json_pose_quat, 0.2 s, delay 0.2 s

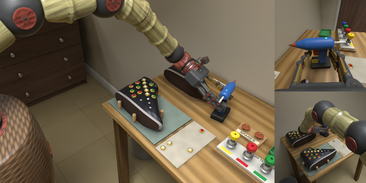R 869 -130 82, 35 -82 -46, -92 -39 0, 66. Camera 226 -577 694, 38 68 -63, 88 -48 0
{"arm": {"position": [0.869, -0.130, 0.082], "rotation": [0.288, 0.710, -0.473, 0.435], "gripper": 0.066}}

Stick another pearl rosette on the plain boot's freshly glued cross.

{"arm": {"position": [0.861, -0.113, 0.091]}}
